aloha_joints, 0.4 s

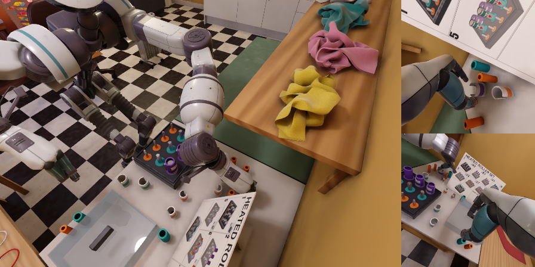R joints 73 125 -35 137 94 -42 34, 489 -456 243, 1 -1 -100, 100 0 1, 29, tips 21 24 153, 22 91 155, 9 55 92. L joints 126 -3 -100 62 48 -83 51, 921 -158 67, 9 50 -86, -98 18 0, 34, tips 21 -20 153, 21 -96 155, 8 -54 93. Torso joints 291. Base. Camera 960 -480 722, -33 53 -78, 87 50 -3
[2.197, -0.052, -1.746, 1.087, 0.841, -1.444, 0.892, 0.29, 0.021, -0.020, 0.153, 0.021, -0.096, 0.155, 0.008, -0.054, 0.093, 1.272, 2.188, -0.611, 2.398, 1.636, -0.735, 0.595, 0.24, 0.021, 0.024, 0.153, 0.022, 0.091, 0.155, 0.009, 0.055, 0.092, 0.291, 0.000, 0.000, 0.000]

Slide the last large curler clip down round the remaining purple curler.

[2.122, -0.049, -1.668, 1.079, 0.737, -1.470, 0.864, 0.20, 0.021, -0.027, 0.153, 0.023, -0.087, 0.155, 0.008, -0.054, 0.093, 1.273, 2.189, -0.613, 2.399, 1.637, -0.734, 0.594, 0.24, 0.022, 0.024, 0.153, 0.022, 0.092, 0.154, 0.009, 0.055, 0.093, 0.292, 0.000, 0.000, 0.000]
